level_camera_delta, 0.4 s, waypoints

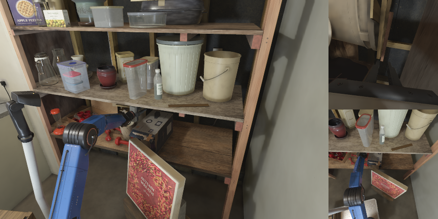R -174 724 1397, 51 8 86, 3 -100 8, 27. Camera 1567, -1 47 88, 100 1 0

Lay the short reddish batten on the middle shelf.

R546508566501499502503
